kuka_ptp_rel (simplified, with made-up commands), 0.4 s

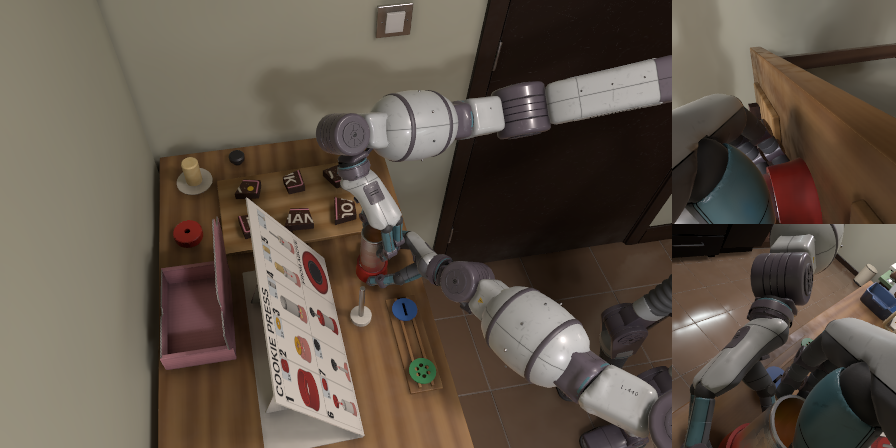R joints 74 22 -33 61 79 -106 -84, 797 -181 994, 0 -2 -100, -35 94 -2, 55, tips 22 15 153, 30 91 155, 6 91 154. L joints 79 21 -90 84 28 -15 -30, 798 -184 888, 84 -22 -50, 25 97 0, 63, tips 22 -16 153, 30 -99 155, 5 -99 155. Torso joints 526. Base. Camera 1018 531 2022, -11 -59 -80, -98 18 0

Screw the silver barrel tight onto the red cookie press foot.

R: PTP_REL {A1 -3.07, A2 1.45, A3 2.60, A4 5.28, A5 -1.79, A6 5.18, A7 11.02}
R: GRIP(49.4)
R: SET_index({index_x -0.1, index_y -6.3, index_z 0.0})
R: SET_middle({middle_x 0.0, middle_y -0.8, middle_z 0.1})
L: PTP_REL {A1 -0.02, A2 -0.03, A3 0.04, A4 0.03, A5 -0.05, A6 -0.09, A7 0.00}
L: GRIP(47.9)
